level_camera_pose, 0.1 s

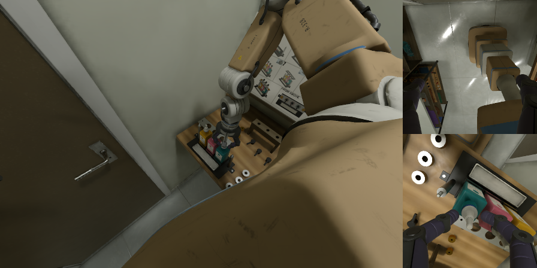R 100 545 324, 0 100 1, -94 0 35, 30, tips 0 -24 146, 0 23 147. L -380 219 22, 12 98 -14, 77 0 64, 126, tips 0 75 146, 0 -74 147. Base. Head -40 55. Camera 1548, 0 82 57, 100 0 0
R525636331500600501406500535030t500500500i500500500 L405555256512598486577500564126t500500500i500500500 B500500500 E500500

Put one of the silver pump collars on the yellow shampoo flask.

R525635331500600501406500535031t500499500
